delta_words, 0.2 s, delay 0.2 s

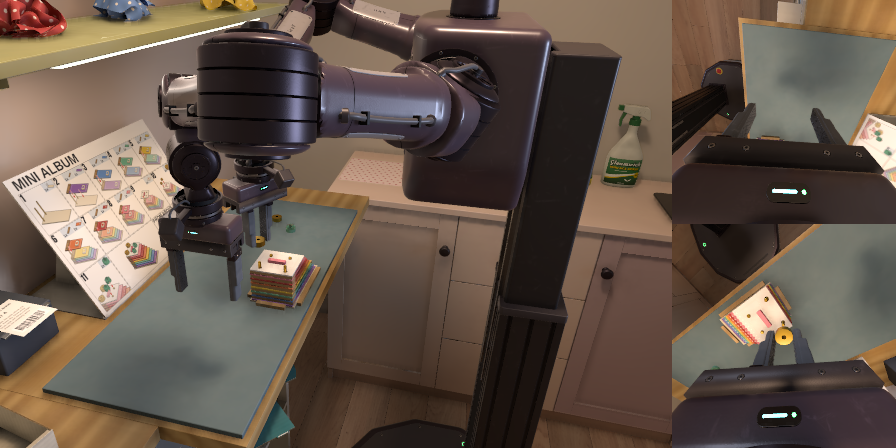R -137 460 841, 0 100 0, -67 0 -74, 25. L -188 448 657, 0 100 0, -97 0 24, 80. Base. Camera 615, 1 46 89, 100 -2 0

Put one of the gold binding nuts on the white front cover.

R left 1 away 3 close 13 L right 1 away 1 B500500500
